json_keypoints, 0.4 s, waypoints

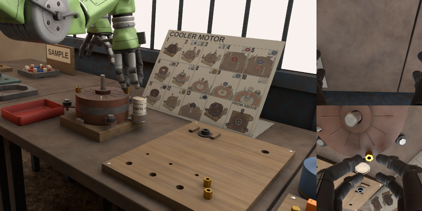R 437 -1 114, 12 -11 -99, 66 75 0, 22, tips 18 -19 147, 18 19 146, -18 19 146, -18 -19 147. L 483 328 125, 0 0 -100, -31 95 0, 126, tips 19 86 139, 18 -86 139, -18 -86 139, -18 87 139. Base. Camera 40 -710 307, 54 78 -30, 83 -55 6
{"right": {"points": [422.3, 13.0, 232.6, 423.3, -16.4, 114.4, 451.1, 15.3, 114.3], "thumb": [18.3, -18.8, 147.0], "index": [18.4, 19.3, 146.2], "middle": [-18.4, 18.9, 146.5], "ring": [-18.4, -18.6, 146.7]}, "left": {"points": [482.8, 328.1, 245.5, 459.9, 397.6, 125.5, 505.6, 258.8, 125.4], "thumb": [18.8, 86.1, 139.2], "index": [18.4, -86.1, 139.1], "middle": [-18.4, -86.1, 139.2], "ring": [-18.4, 87.1, 138.9]}, "base": [0.0, 0.0, 0.000]}

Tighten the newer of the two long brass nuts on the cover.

{"right": {"points": [420.8, 8.9, 232.4, 445.7, -6.6, 114.1, 435.9, 34.5, 114.2], "thumb": [18.3, -18.7, 147.0], "index": [18.4, 19.1, 146.2], "middle": [-18.4, 19.0, 146.4], "ring": [-18.4, -18.4, 146.8]}, "left": {"points": [483.1, 328.0, 245.4, 460.1, 397.5, 125.5, 505.8, 258.7, 125.3], "thumb": [18.8, 86.7, 138.9], "index": [18.4, -86.7, 139.3], "middle": [-18.4, -85.4, 139.7], "ring": [-18.4, 86.5, 139.1]}}
